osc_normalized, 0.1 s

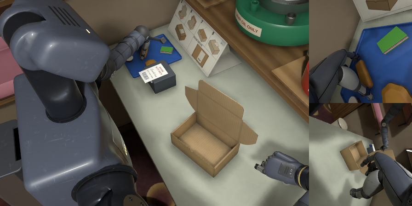R 523 -129 177, 24 36 -90, -66 74 12, 47, tips 15 5 124, 15 89 125, 6 44 74, -10 41 66, -22 39 60. L 399 749 21, -21 12 -97, -51 -86 0, 96, tips 15 12 123, 23 -106 124, 7 -106 126, -10 -40 66, -21 -39 60. Base. Camera 124 -419 1064, 15 61 -78, 93 -35 -10

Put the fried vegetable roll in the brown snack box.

[0.000, 0.000, 0.000, 0.000, 0.000, 0.000, 0.04, 0.000, 0.000, 0.000, 0.000, 0.000, 0.000, 0.000, 0.000, 0.000, 0.000, 0.000, 0.000, 0.000, 0.000, 0.000, 0.000, 0.000, 0.000, 0.000, 0.000, 0.000, -0.66, 0.000, -0.050, 0.000, 0.000, 0.044, 0.000, 0.000, 0.050, 0.000, 0.000, 0.000, 0.000, 0.000, 0.000, 0.000, 0.000, 0.000, 0.000]
